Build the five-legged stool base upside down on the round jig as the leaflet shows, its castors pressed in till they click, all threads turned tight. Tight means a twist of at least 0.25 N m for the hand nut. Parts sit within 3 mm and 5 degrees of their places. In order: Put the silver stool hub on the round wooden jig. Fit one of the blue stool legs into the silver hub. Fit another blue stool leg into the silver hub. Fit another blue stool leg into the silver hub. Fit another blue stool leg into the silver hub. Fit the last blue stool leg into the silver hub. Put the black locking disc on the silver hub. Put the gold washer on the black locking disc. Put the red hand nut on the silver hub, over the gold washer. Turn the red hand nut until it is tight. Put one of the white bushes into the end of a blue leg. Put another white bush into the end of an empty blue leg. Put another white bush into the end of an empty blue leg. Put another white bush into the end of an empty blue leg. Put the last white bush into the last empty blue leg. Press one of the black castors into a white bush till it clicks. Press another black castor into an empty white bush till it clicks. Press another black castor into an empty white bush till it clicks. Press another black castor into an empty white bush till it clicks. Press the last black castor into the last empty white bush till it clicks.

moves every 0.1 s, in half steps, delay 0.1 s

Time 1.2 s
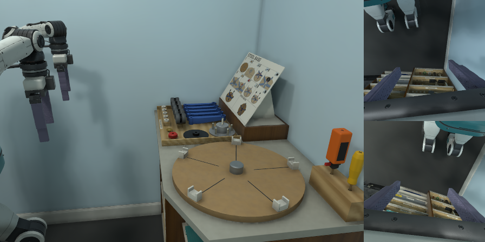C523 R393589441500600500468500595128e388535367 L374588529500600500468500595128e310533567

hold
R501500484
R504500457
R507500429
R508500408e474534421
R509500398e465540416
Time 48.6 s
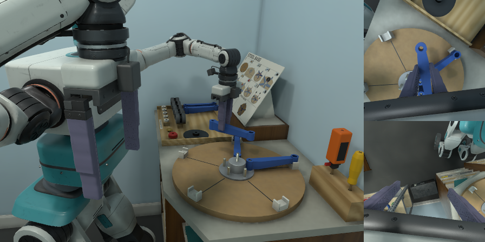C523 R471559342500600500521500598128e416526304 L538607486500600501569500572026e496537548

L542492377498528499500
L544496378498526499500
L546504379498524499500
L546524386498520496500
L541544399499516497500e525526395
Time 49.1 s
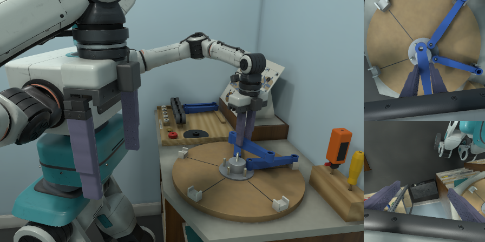C523 R471559342500600500521500598128e416526304 L550606452499600501586501552026e513535516

L530558432499512497500e515528426
L517560466e507528463
L510538490e502520492
L504512500498500499500e501508503
Le499496502
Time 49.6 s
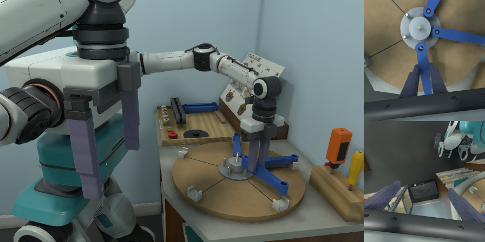C523 R471559342500600500521500598128e416526304 L556619435500600500590500544026e517542499

hold
hold
hold
hold
hold
hold
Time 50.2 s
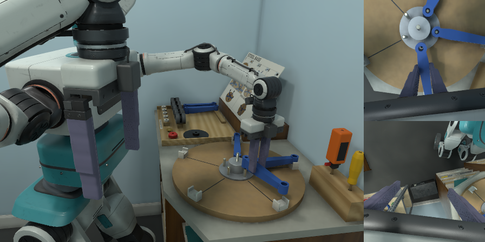C523 R471559342500600500521500598128e416526304 L556620436500600500590500544026e517542499

hold
L499500502
L499504502
L500508500
L500510500
L500510500
L500510500
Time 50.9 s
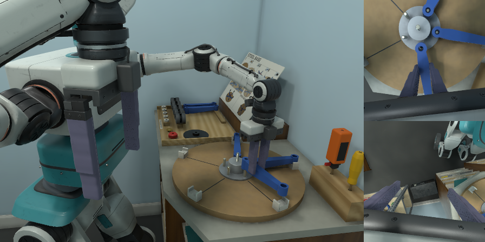C523 R471559342500600500521500598128e416526304 L556621436500600500590500544026e517542499

L500510500
L500510500
L500510500
L500510500
L500510500
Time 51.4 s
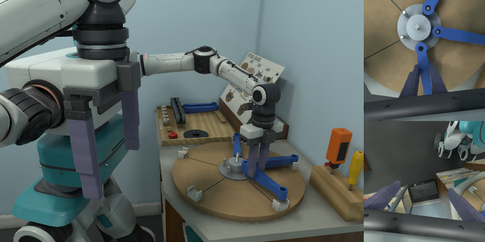C523 R471559342500600500521500598128e416526304 L556625436500600500590500544026e518544499

L500510500
L500510500
L500510500
L500510500
L500510500
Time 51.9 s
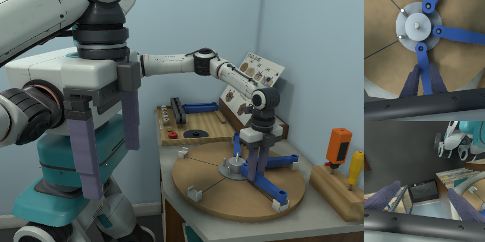C523 R471559342500600500521500598128e416526304 L556628436500600500590500544026e518546499

L500510500
L500508500
hold
hold
L498502499500500500510
hold
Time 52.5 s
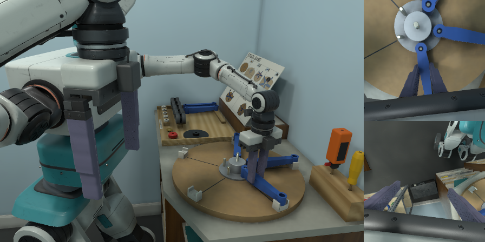C523 R471559342500600500521500598128e416526304 L556630436500600500590500544026e518547499

hold
hold
L502488501
L502458501
L497432514
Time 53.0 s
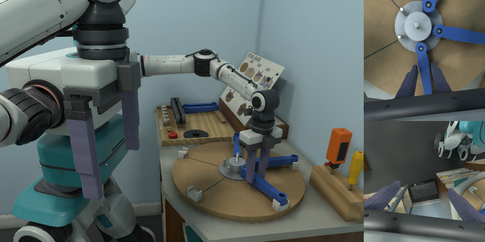C523 R471559342500600500521500598128e416526304 L556626436500600500590500544036e518545499

L489426547500494500500e490454554
L481440581500488500500
L476466606500484500500
L473488616499480502500
L473498620501478503500e458498607
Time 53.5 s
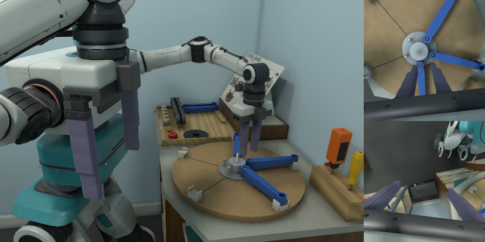C523 R471559342500600500521500598128e416526304 L552613455501600499585499552036e514538516

L472504622501478503500e450498600
L472508622502476501500
L473508620502474501500
L473508620501472503500
L473506620501472503500
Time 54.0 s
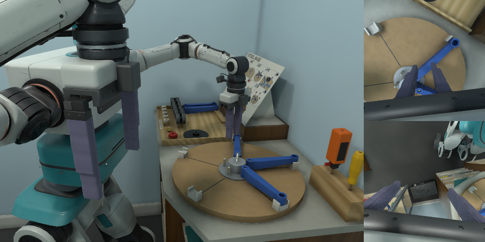C523 R471559342500600500521500598128e416526304 L544614492501600499569500573036e495540550

L473506620502472501500
L473506620502472501500
L473506620502472501500
L474506619502470501500
L473506620502470501500
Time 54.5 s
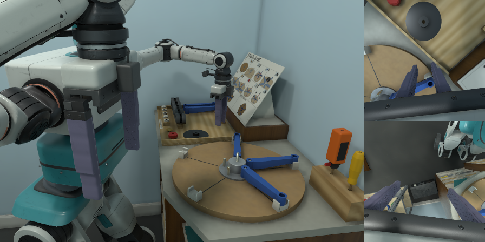C523 R471559342500600500521500598128e416526304 L537616522500600499549500587036e477546564

L473506620502472501500
L471506619502472501500
L473508620502472501500
L473508620502472501500e448520510
L474506619503472499500e456522505
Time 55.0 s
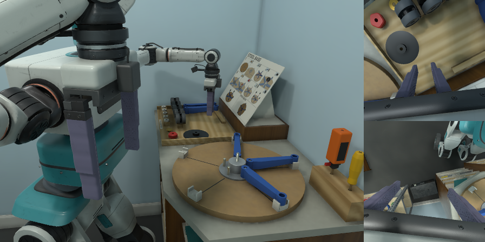C523 R471559342500600500522500598128e416526304 L529617556500600499523501597036e457551571

L474506619501474498500e463518504
L474506619500476500500
L471508619502476501500
L474510619502478501500
L475514617503480499500
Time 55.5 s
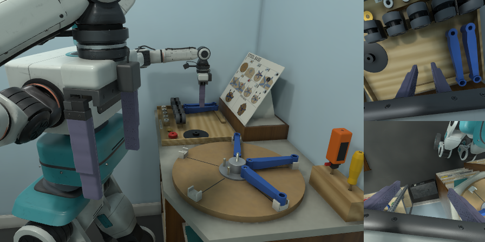C523 R471559342500600500521500598128e416526304 L521619589500600499498501600036e448555572

L478518607503484499500
L484526581503490499500
L492526551504494500500
L499514522
L502502505
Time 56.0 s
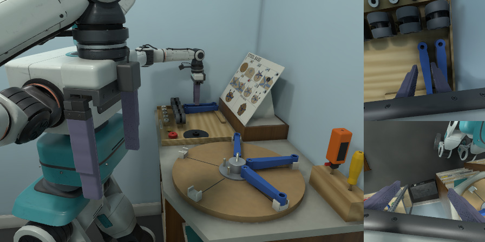C523 R471559342500600500521500598128e416526304 L516625611500600500487500599036e452553572

hold
hold
hold
L502514501500498500500
L502526501
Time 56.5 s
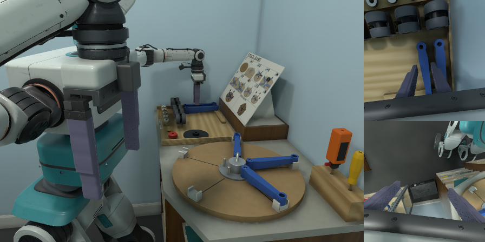C523 R471559342500600500521500598128e416526304 L517626612500600500487500599036e452553572

L501532498
L500532500
L500528500
L500522500
hold
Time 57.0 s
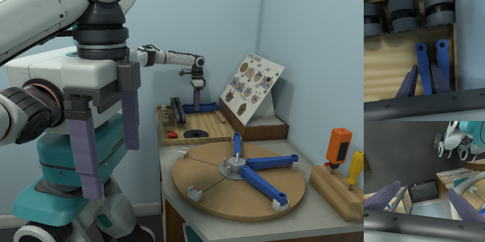C523 R471559342500600500521500598128e416526304 L517634612500600500486500599036e454553572

L500502500
hold
hold
L500500500499500502465
hold
L500500500500500500500
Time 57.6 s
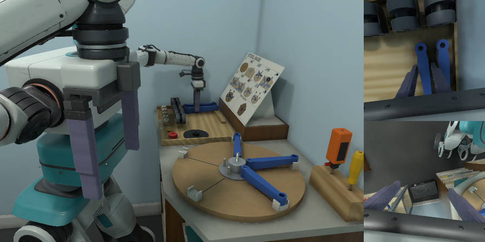C523 R471559342500600500521500598128e416526304 L517635612500600500486500599036e455553571

hold
hold
hold
L500484500
L500452500
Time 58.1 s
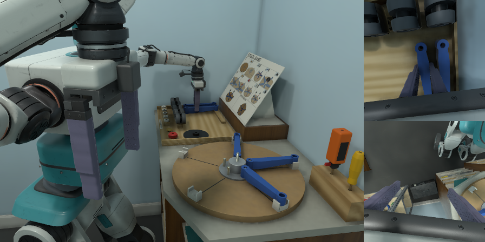C523 R471559342500600500521500598128e416526304 L517634612499600500486500599026e455553571

L502430480498504499500e478508502
L504422449498514499500e472516505
L506434421500524500500
L506460396499532502500
L505482381499540502500
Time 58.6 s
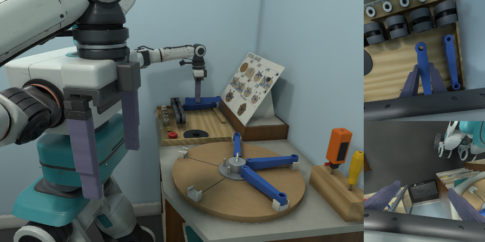C523 R471559342500600500521500598128e416526304 L518617599501600501500499600026e448556572

L506494377499546502500
L507498375497550501500
L507500375497552501500e510502499
L507500375497554501500e514500499
L507500378497556501500e526492499
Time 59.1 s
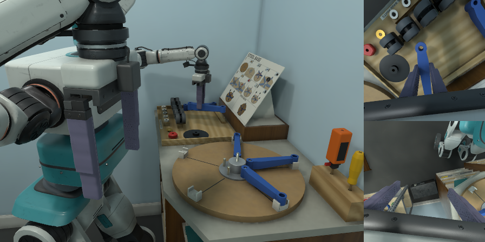C523 R471559342500600500521500598128e416526304 L520615565500600501544499590026e445557573

L508500380496558502500e536486497
L507500382496558502500e544484495
L506500384497556501500
L505500386497556501500
L506500388497556501500
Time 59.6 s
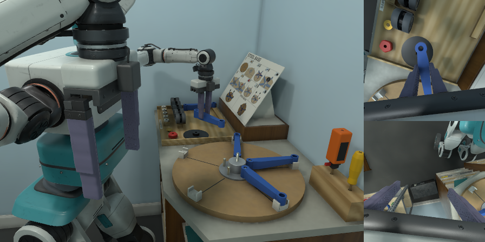C523 R471559342500600500521500598128e416526304 L522615530500600501587500550026e459551571

L506500388497556501500
L507500387498556499500
L505500386500556500500
L505498386500554500500
L506498384497554501500e585468440
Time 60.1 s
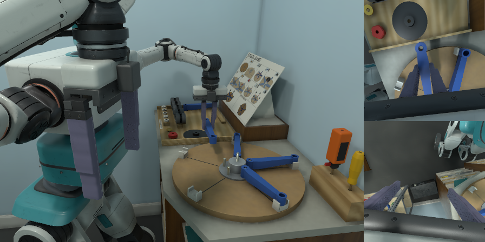C523 R471559342500600500521500598128e416526304 L523615502499600501600501503026e477545563

L507498382497554501500
L510498381498554499500
L509500379498552499500
L507500378498548499500
L506502379497544501500e561490401
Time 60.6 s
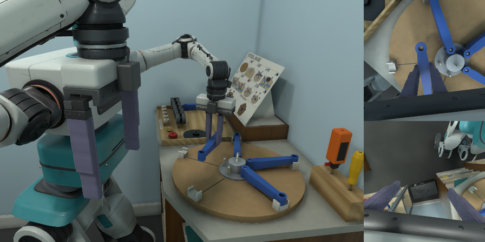C523 R471559342500600500521500598128e416526304 L525615469500600501588501453026e501538542

L508506380497540501500e551492398
L508514397498532499500e539502407
L506524425498522499500e525512431
L504522456498512499500
L504510484
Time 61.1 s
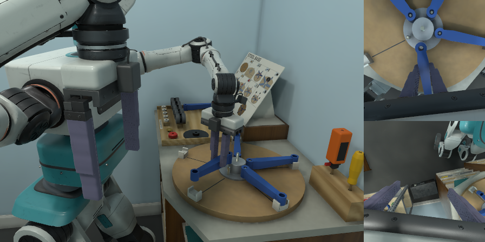C523 R471559342500600500522500598128e416526304 L527619442499600501570501428026e514538515

hold
hold
hold
L502500501498500499500
L502504501
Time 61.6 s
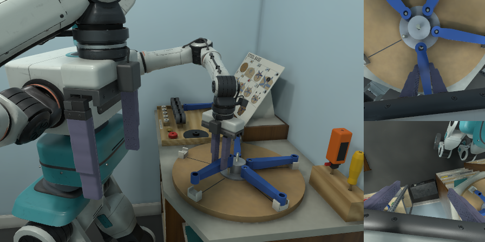C523 R471559342500600500521500598128e416526304 L527620441500600500569501428026e515539513

L502508501
L502508501
L500510500
L500510500
L500510500
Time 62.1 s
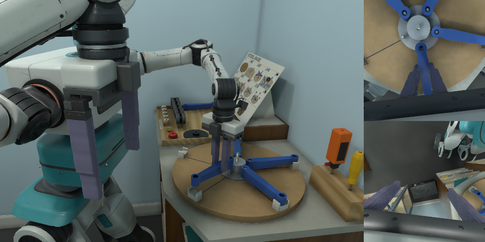C523 R471559342500600500521500598128e416526304 L528622441500600500569500428026e515540514

L500510500
L500512500
L500510500
L500510500
L500510500
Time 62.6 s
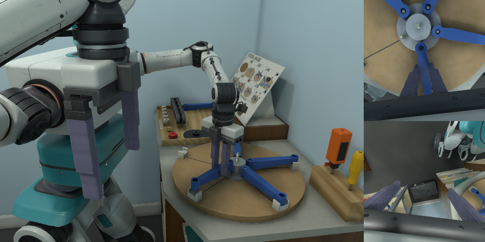C523 R471559342500600500521500598128e416526304 L528625441500600500569500428026e515542513

L500510500
L500510500
L500510500
L500510500
L500510500
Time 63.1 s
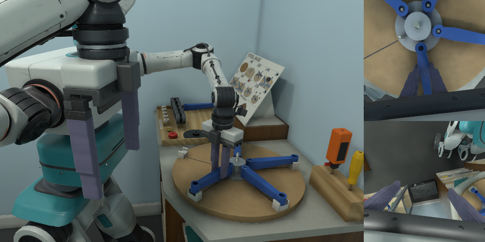C523 R471559342500600500521500598128e416526304 L527628441500600500569500428026e515543513

L500508500
L500504500
hold
hold
L500502500498500499540
L500502500498500499540
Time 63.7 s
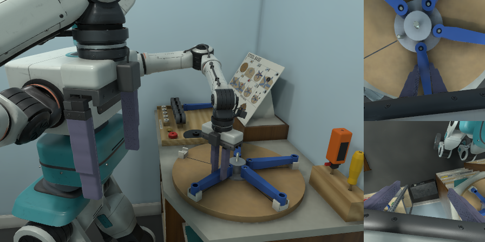C523 R471559342500600500521500598128e416526304 L527630441500600500570500428026e516544513

L500502500499500502540
L500502500499500502540
L500502500500500500540
L500500500500500500522
hold
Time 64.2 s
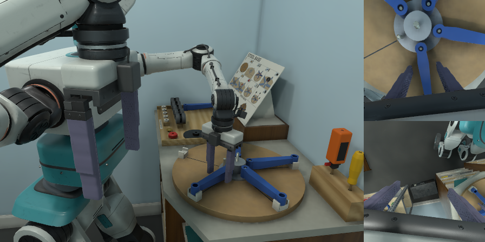C523 R471559342500600500521500598128e416526304 L528630441500600499570499428065e516544513

hold
hold
hold
L500488504
L499458511500498500500
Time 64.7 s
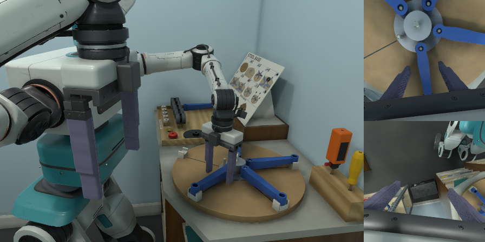C523 R471559342500600500521500598128e416526304 L527630441500600499570500428075e515544514

L500440532500492500500e485464538
L498450577500478500500e471470575
L495470614500466500500e454484605
L494486628502460501500
L494494628502454501500
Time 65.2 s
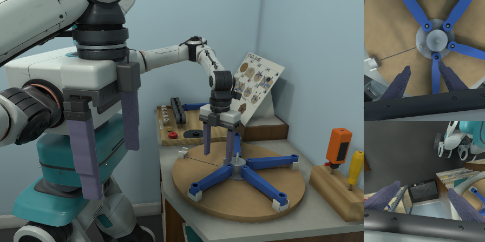C523 R471559342500600500521500598128e416526304 L527619457501600499580499440075e509538530

L493500630501450503500
L494504632501448503500
L495504630502446501500e410518582
L494502628502444501500e408518569
L494502628502442501500
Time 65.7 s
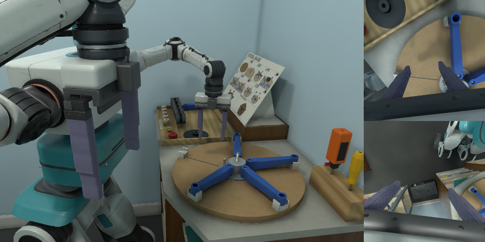C523 R471559342500600500521500598128e416526304 L525618493500600499599499484075e486543557

L496504629502440501500
L495504626502440501500
L494502623503440499500
L496502624503440499500
L496502624502442501500
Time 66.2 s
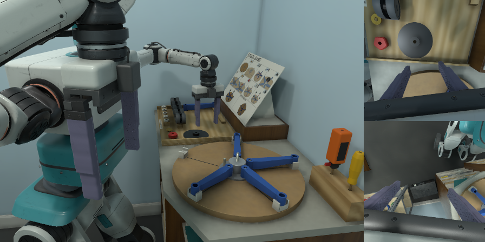C523 R471559342500600500521500598128e416526304 L524619528501600499592500540075e460551570

L496502624502442501500e453520506
L495504626502442501500e463518504
L494502628502442501500e469512503
L494502628502442501500e481510501
L496502629503444499500
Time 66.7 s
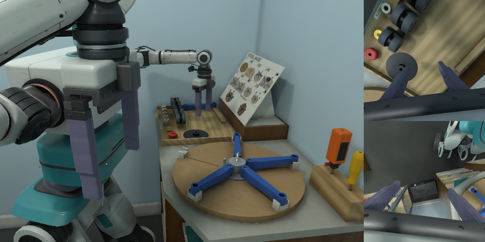C523 R471559342500600500521500598128e416526304 L522619563501600499556501583075e447556572

L496502629503448499500
L498502630503450502500
L498504630503454502500
L498508625503458499500
L498514614503464499500
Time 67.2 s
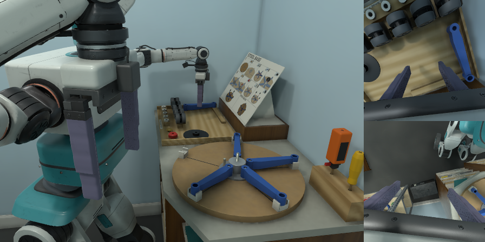C523 R471559342500600500521500598128e416526304 L520620599500600499509501600075e451554572

L500524590503476499500
L502526561504486500500
L504514530505494498500
L504504509
L503500502503500499500
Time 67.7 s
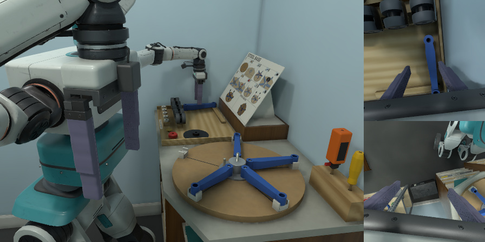C523 R471559342500600500521500598128e416526304 L519625619500600499487501599075e464551569

hold
L503506499500500500505
L503520499
L503532499501500503500
L501532498
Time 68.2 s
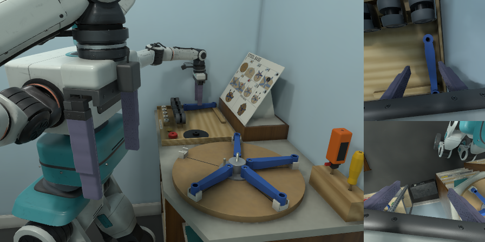C523 R471559342500600500521500598128e416526304 L520627619501600500487500599075e464551569

L500526500
hold
hold
hold
L500500500
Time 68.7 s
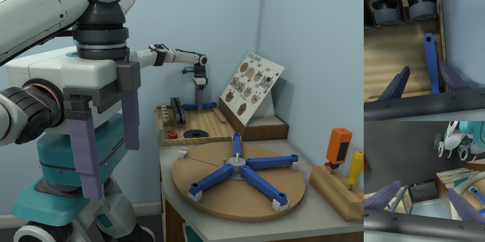C523 R471559342500600500521500598128e416526304 L520633619499600501487499599080e466552568

L500500500500500500460
L500500500500500500460
L500500500500500500460
L500500500500500500460
L500500500500500500460
L500500500500500500460
hold
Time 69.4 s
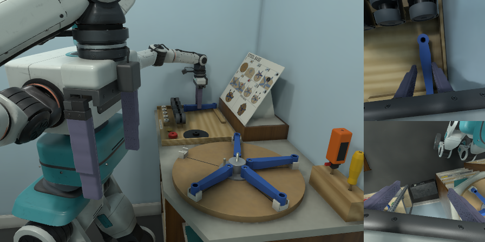C523 R471559342500600500521500598128e416526304 L520633619499600501487499599040e466552568

hold
hold
hold
L500492500
L500462500
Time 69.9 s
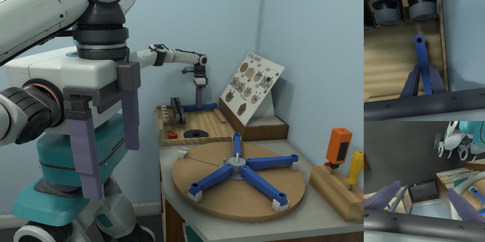C523 R471559342500600500521500598128e416526304 L520633619499600501487499599024e466552568

L500434488498504499500
L500422459498518499500
L500426431500534500500
L500450415500548500500e447522509
L500476408499554502500e456526505
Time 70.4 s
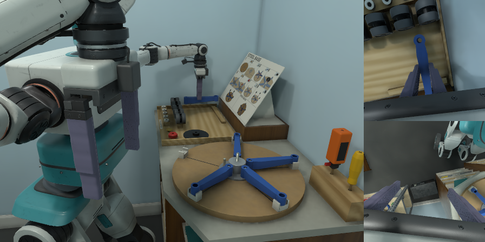C523 R471559342500600500521500598128e416526304 L520617611500600501500499600024e456552571

L499490409499556502500
L498496414497558501500
L499500417496558502500
L500500419497558501500
L500500424497558501500
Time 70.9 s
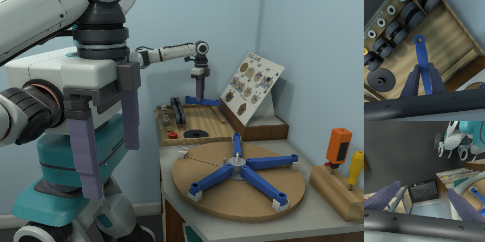C523 R471559342500600500521500598128e416526304 L520613585500600501556499583024e446557572

L498500427499558502500
L499500428499558502500
L501500429497556501500e503504499
L500500431497556501500e507502499
L501500434498556499500e507498499
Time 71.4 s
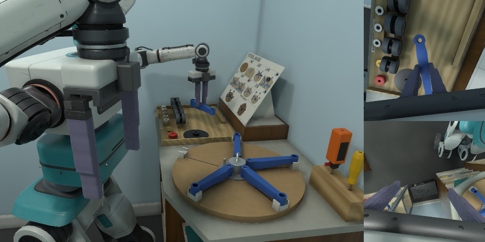C523 R471559342500600500521500598128e416526304 L520613567500600501589500546024e446557572

L500500436500556500500e510498499
L498498435500556500500
L500498436499556502500
L499500437499556502500
L500500436498556499500
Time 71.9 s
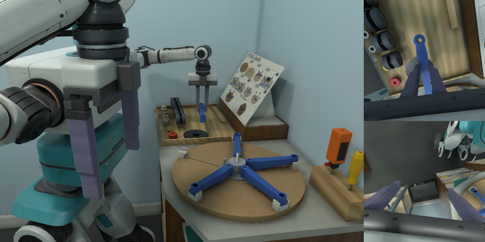C523 R471559342500600500521500598128e416526304 L520613549500600501600500492024e449555572

L500500436498556499500
L500498436499556502500
L500498436499556502500
L500498436498556499500
L499500433498554499500
